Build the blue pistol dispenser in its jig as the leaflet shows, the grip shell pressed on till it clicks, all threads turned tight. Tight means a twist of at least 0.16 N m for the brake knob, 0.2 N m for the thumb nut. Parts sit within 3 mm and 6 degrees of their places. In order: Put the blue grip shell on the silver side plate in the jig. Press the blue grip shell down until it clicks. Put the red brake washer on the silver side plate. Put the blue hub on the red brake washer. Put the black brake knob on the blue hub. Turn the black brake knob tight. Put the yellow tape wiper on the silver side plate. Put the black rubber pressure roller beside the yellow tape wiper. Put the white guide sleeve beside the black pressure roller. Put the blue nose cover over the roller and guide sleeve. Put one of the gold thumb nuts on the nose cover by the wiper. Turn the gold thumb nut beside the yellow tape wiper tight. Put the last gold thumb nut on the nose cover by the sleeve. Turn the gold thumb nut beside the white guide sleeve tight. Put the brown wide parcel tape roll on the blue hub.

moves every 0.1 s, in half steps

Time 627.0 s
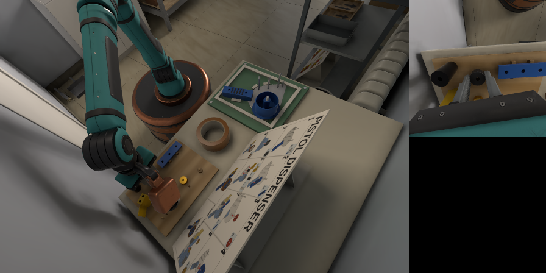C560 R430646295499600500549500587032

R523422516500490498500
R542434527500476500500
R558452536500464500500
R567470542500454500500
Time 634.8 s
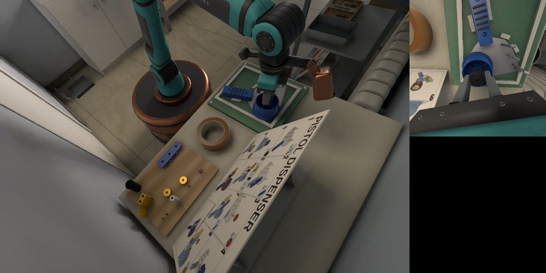C560 R526632351500600500547500588032

R500500502498556500500
hold
hold
hold
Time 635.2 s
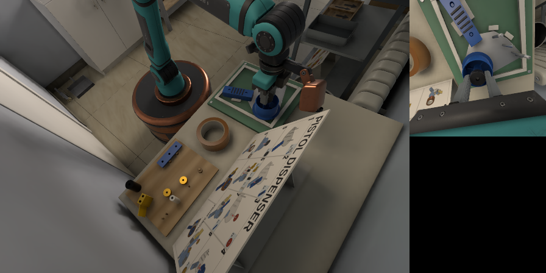C560 R526632351500600500567500574032

hold
R498500500500500500510
R498500500500500500508
R498498500
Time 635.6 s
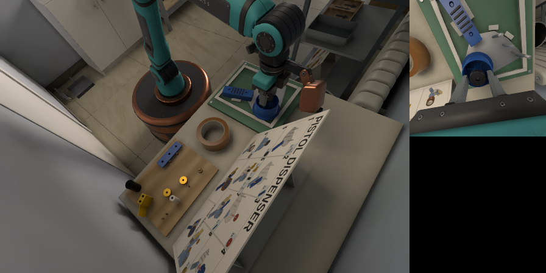C560 R526632351500600500568500574040

R498496502
R498496502500474500500
R500496502500430500500
R500496502500390500500
